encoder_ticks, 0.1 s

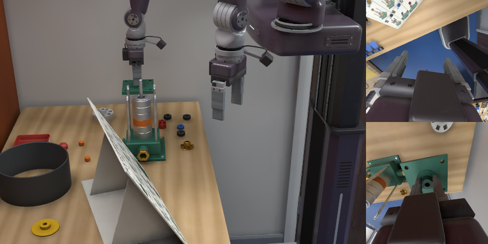R joints 6 63 18 81 1 18 -6, 480 -232 171, 0 0 -100, -2 -100 0, 30. L joints 36 19 29 128 2 3 -73, 260 332 315, 0 0 -100, -57 -82 0, 94. Torso joints 936. Base. Camera 466 1516 855, -7 -90 -44, -100 8 -1
2117,2761,2257,2971,2058,2250,1979,30,2459,2268,2381,3510,2071,2078,1221,94,936,0,0,2048

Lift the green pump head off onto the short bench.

2173,2847,2248,2894,2054,2247,1928,0,2460,2269,2382,3510,2071,2077,1220,94,936,0,0,2048
